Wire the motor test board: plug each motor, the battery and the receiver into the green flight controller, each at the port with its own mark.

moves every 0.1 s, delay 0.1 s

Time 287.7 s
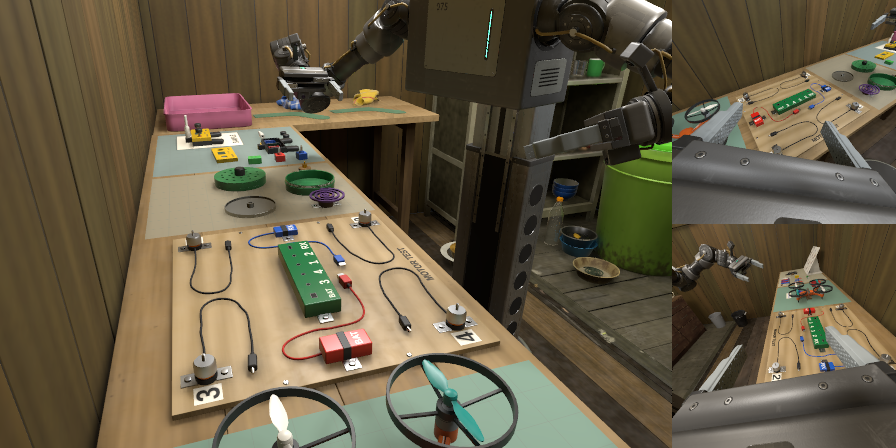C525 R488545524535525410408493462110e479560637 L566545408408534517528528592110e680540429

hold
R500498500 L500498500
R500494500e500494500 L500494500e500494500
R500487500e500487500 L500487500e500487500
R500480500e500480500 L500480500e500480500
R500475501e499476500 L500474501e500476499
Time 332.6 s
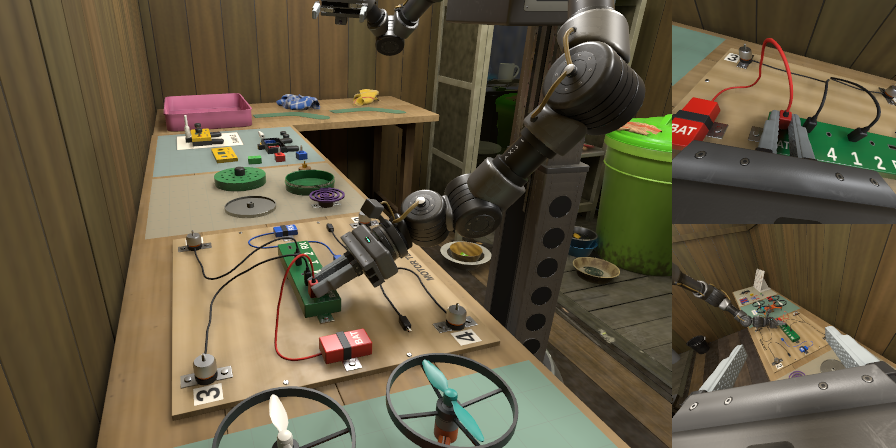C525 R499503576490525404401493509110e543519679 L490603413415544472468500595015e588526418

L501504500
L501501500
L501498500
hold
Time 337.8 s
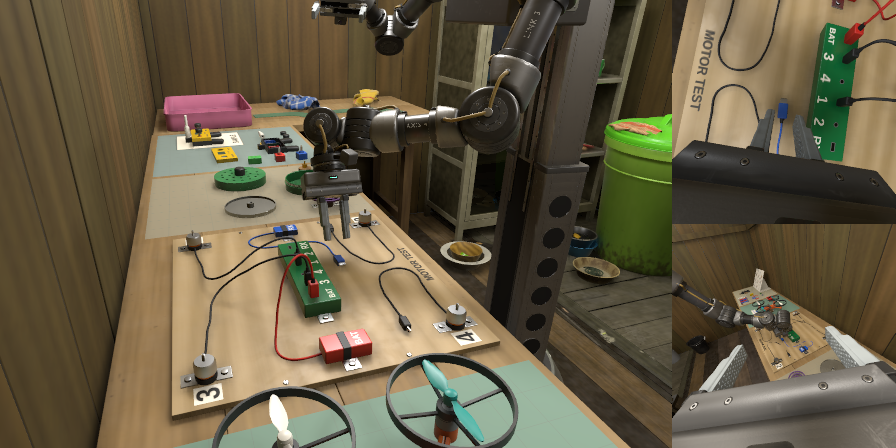C525 R499504575490525404401493509110e543519679 L500602455513588454404499472027e567545458

hold
L500500500
hold
hold
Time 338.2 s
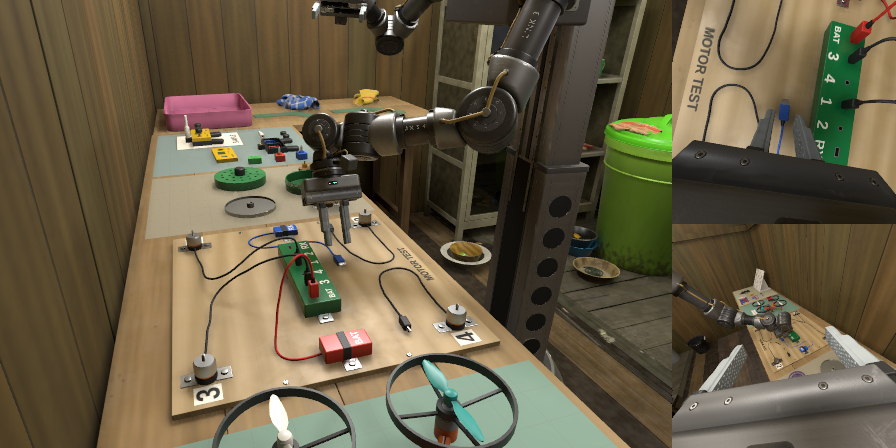C525 R499503575490525404401493509110e543519679 L500604454514588454404500471027e566545458

L500503498500498500500
L501507497500496500500
L501511496500495500500
L501513496500494500500
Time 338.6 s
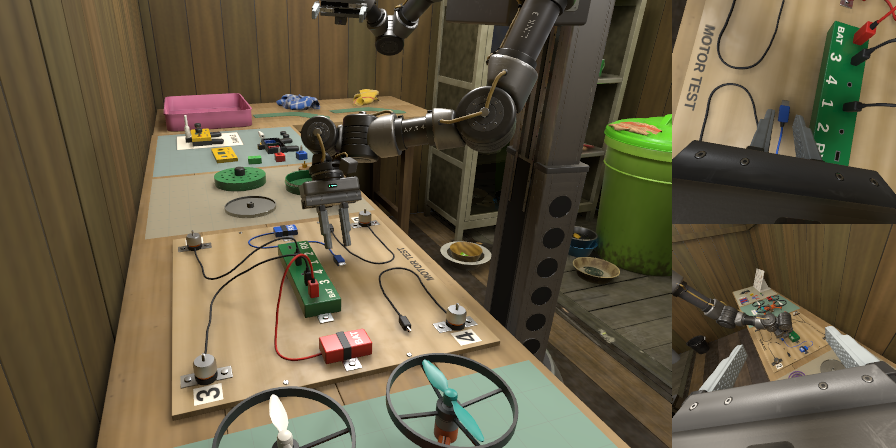C525 R499503575490525404401493509110e543519679 L500606453516588454405500468027e566545459

L501513496
L501511496
L501509497
L501506498
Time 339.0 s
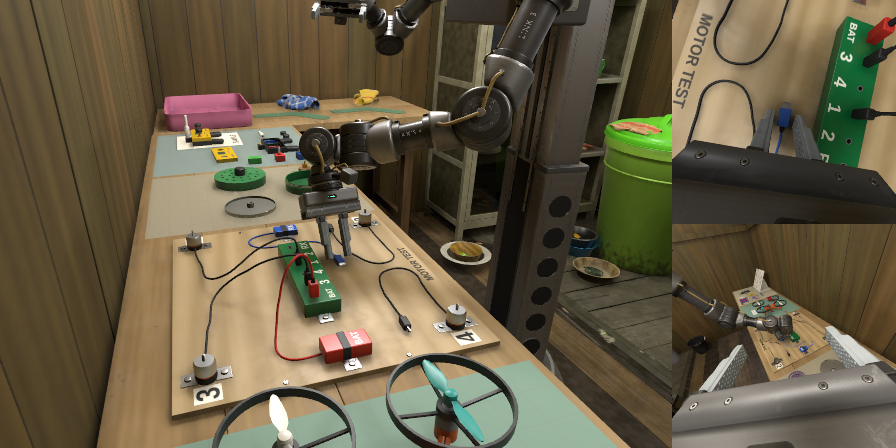C525 R499504575490525404401493509110e543519679 L501611452518588455407500464027e565545461

hold
L500501500
hold
hold
L500500500500500500473
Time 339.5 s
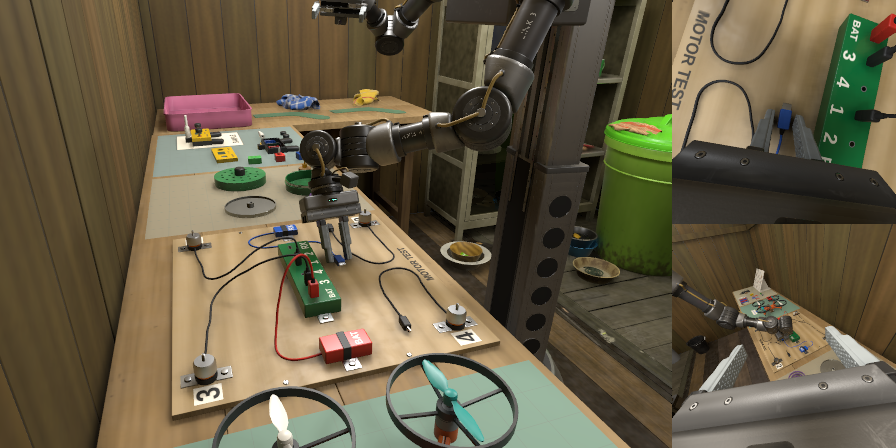C525 R499503575490525404401493509110e543519679 L501612452517588455407500464027e565545461

hold
hold
hold
hold
L500494500
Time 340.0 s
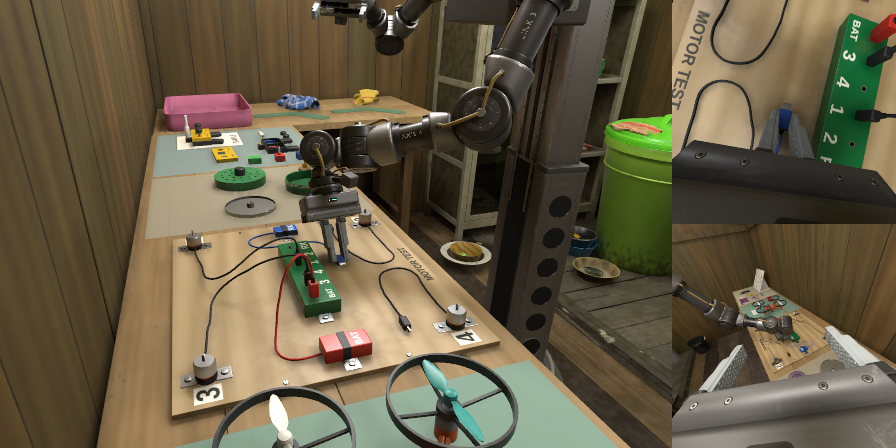C525 R499504575490525404401493509110e543519679 L501612452517588455407500464015e565545461

L500488501500499502500
L499485501500496507500
L499486502501494514500
L499488502501491520500
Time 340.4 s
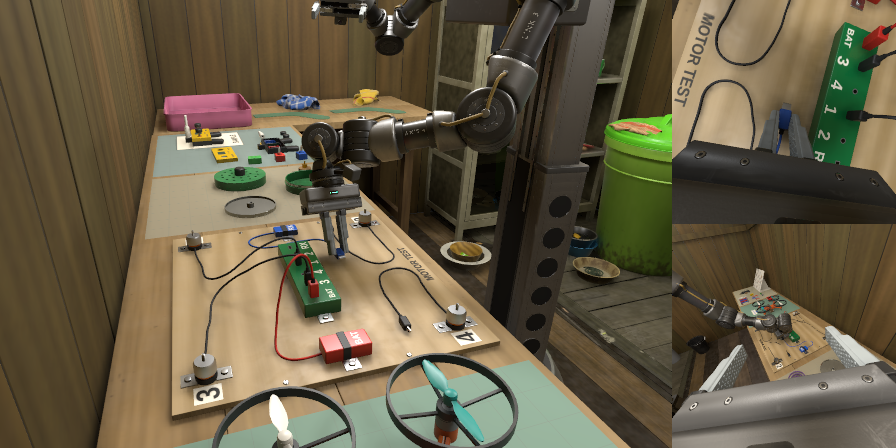C525 R499504575490525404401493509110e543519679 L500608452514588455408495461015e566545459

L498489504502490524500
L497490504503489526500
L496491506504490526500
L495492507505490526500
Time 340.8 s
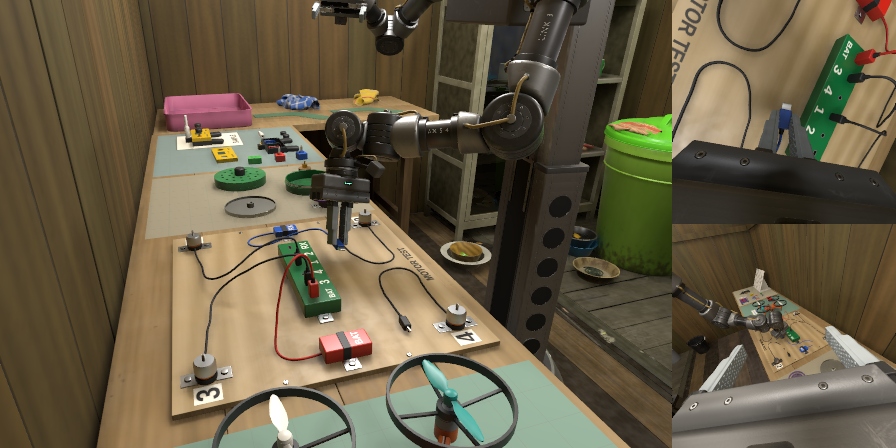C525 R499503575490525404401493509110e543519679 L499603453491590458420468449015e576547453

L495493508506491526500
L494493508507491526500
L494493509508491526500e524503497
L492493509510491526500e524506504
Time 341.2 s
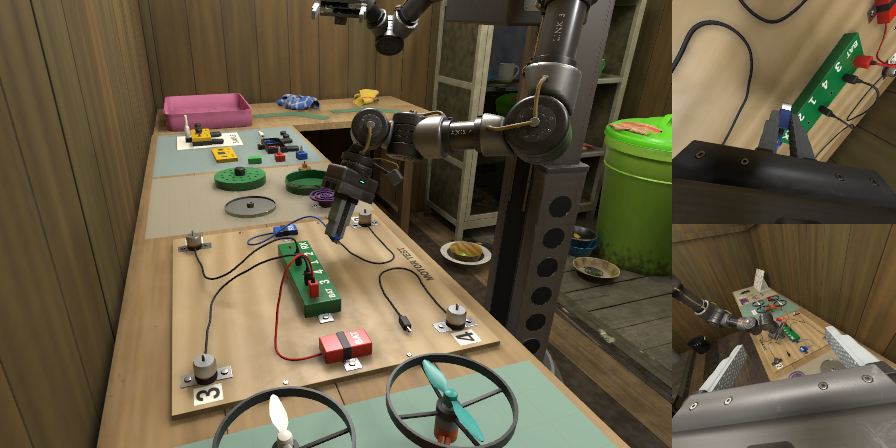C525 R499503575490525404401493509110e543519679 L497600456465586463442449437015e585547448

L491494509511491525500e527508510
L489494507511491524500
L488495505512491524500
L487496502514491523500
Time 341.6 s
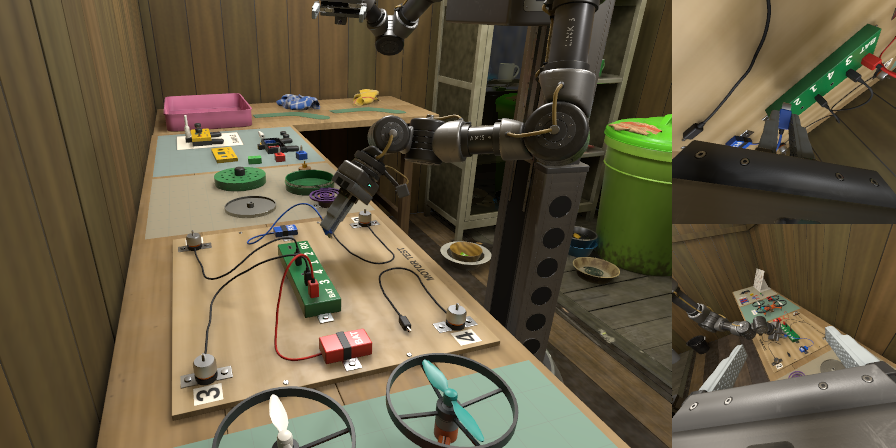C525 R499503575490525404401493509110e543519679 L494598459442575468469444423015e595550451

L486497500515491522500
L485497498517490521500
L486498497517490520500
L485498495518489519500
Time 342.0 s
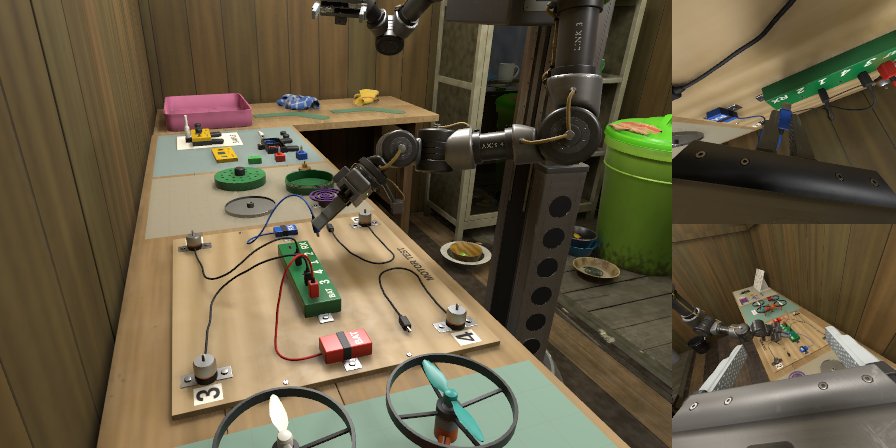C525 R499503575490525404401493509110e543519679 L488597459426562474495456410015e602552457

L486500496519488517500
L485500495520487515500
L486501496520487512500
L486502496517488509500
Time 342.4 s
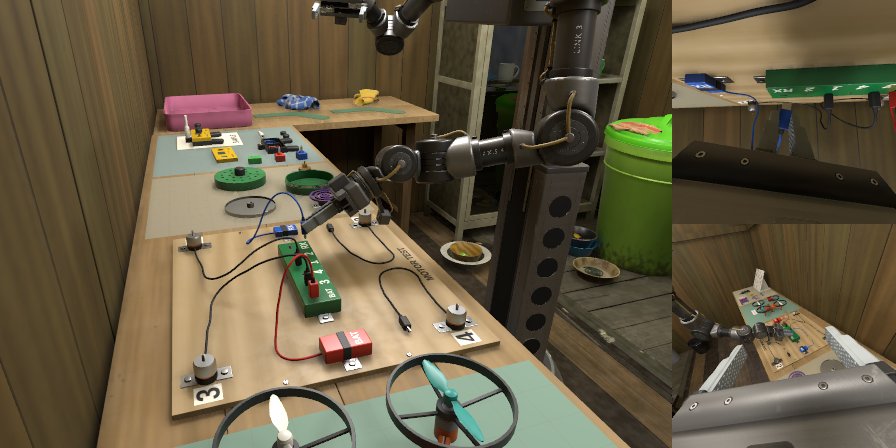C525 R499503575490525404401493509110e543519679 L482597458418551475517481403015e603553462

L487503496514489507500
L488505496509493504500
L490506496505496502500
L493504498
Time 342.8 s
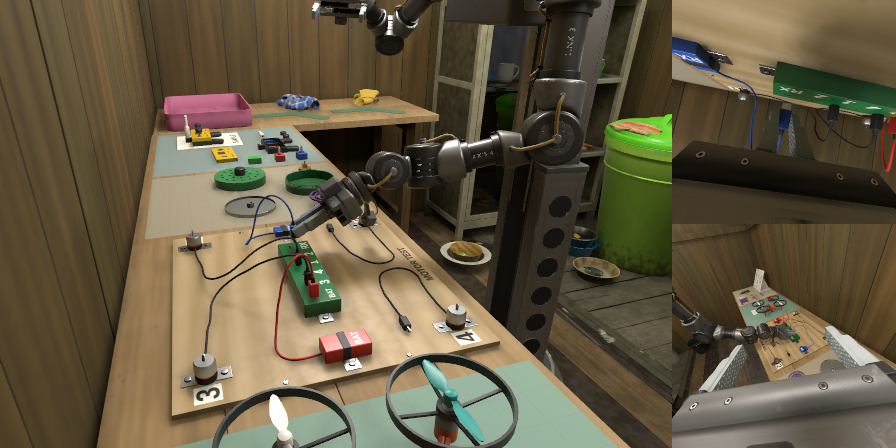C525 R499504575490525404401493509110e543519679 L477598456417548473530499405015e599555467

hold
hold
hold
L501503500
L500505499
